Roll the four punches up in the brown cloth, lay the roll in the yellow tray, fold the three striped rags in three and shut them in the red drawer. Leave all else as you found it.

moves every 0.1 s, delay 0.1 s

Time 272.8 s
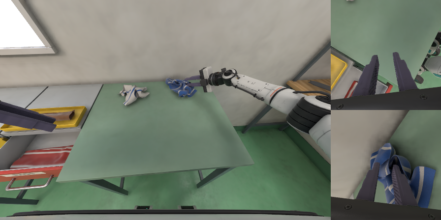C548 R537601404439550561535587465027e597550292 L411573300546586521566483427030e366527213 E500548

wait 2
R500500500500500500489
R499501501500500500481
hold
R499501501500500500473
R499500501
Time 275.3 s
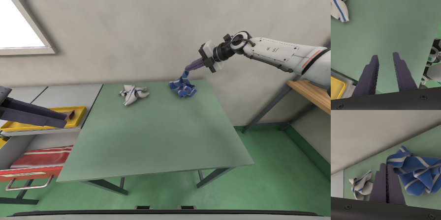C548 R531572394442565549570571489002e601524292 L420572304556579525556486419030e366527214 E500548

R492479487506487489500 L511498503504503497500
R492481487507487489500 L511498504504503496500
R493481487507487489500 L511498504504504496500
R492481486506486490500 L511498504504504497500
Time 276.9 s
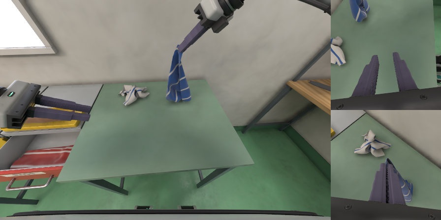C548 R516537366444576533567517572002e600505287 L440569310575560528537498407030e365530220 E500548

R489482480508485496500 L508499503503502498500
R489482480508485496500 L505499501
R489483480507485497500
R489484479507485497500
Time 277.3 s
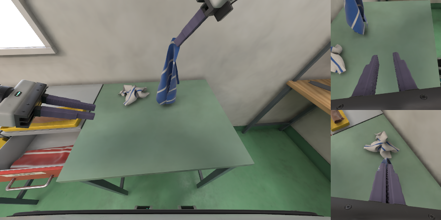C548 R511529357441575530549504587002e600503286 L442568310577558528534500406030e365530221 E500548

R488484480508485497500
R488485480508485498500
R488485480507486498500
R489485480507486498500
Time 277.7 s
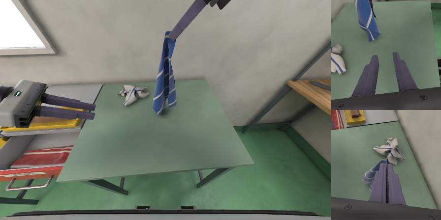C548 R506522348438574525528491596002e600501285 L442568310577558528534500406030e365530221 E500548

R489486480507485498500
R489486480506485498500
R489487481506486498500e496493498
R489488481506487499500
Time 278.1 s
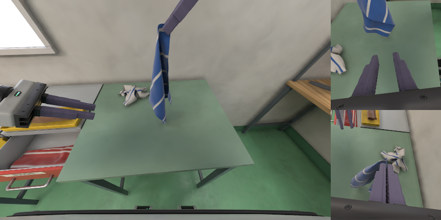C548 R501515339436574519506481598002e598499285 L442568310577558528535500406030e365530221 E500548

R490489482505487499500
R495494489503492499500
R498498497
hold
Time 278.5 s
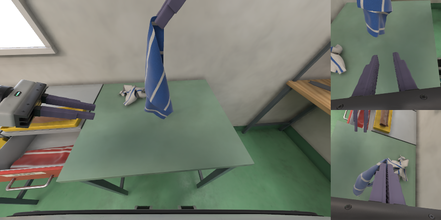C548 R498512333435574514491474596002e596498285 L442568310577558528535500406030e365530221 E500548

hold
hold
hold
hold
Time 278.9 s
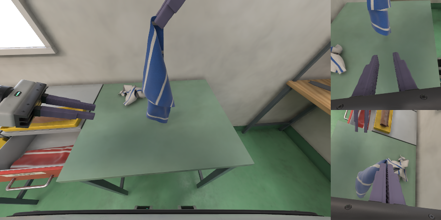C548 R498512333434574514491474596002e596498285 L442568310577558528535500406030e365530221 E500548

hold
hold
hold
hold
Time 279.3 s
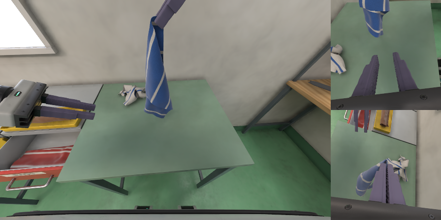C548 R498512333434574514492474596002e596498285 L442568310577558528535500406030e365530221 E500548

hold
hold
hold
hold
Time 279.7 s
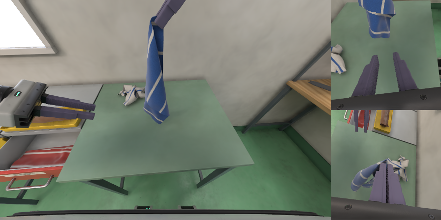C548 R498512333434574514492474596002e596498285 L442568310577558528535500406030e365530221 E500548

hold
hold
hold
hold
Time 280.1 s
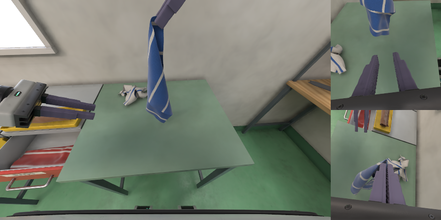C548 R498512333434574514492474596002e596498285 L442568310577558528535500406030e365530221 E500548

hold
hold
hold
hold
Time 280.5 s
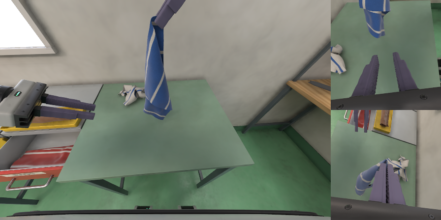C548 R498512333434574514492474596002e596498285 L442568310577558528535500406030e365530221 E500548

hold
hold
hold
hold
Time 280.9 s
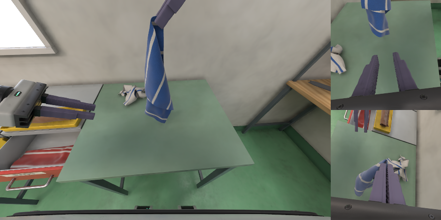C548 R498512333434574514492474596002e596498285 L442568310577558528535500406030e365530221 E500548

hold
hold
hold
hold
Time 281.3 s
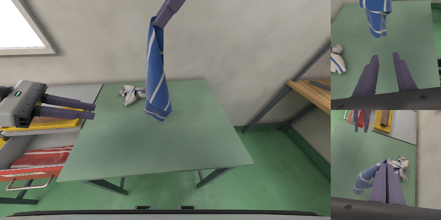C548 R498512333434574514492474596002e596498285 L442568310577558528535500406030e365530221 E500548

hold
hold
hold
hold
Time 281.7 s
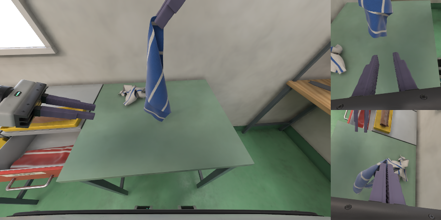C548 R498512333434574514492474596002e596498285 L442568310577558528535500406030e365530221 E500548

hold
hold
hold
hold
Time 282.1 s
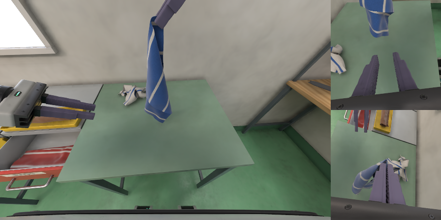C548 R498512333434574514492474596002e596498285 L442568310577558528535500406030e365530221 E500548

hold
hold
hold
hold
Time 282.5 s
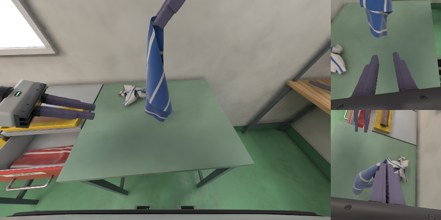C548 R498512333434574514492474596002e596498285 L442568310577558528535500406030e365530221 E500548

hold
hold
hold
hold
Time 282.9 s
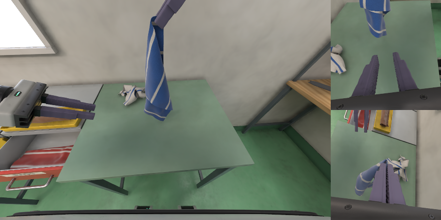C548 R498512333434574514492474596002e596498285 L442568310577558528535500406030e365530221 E500548

hold
hold
hold
hold
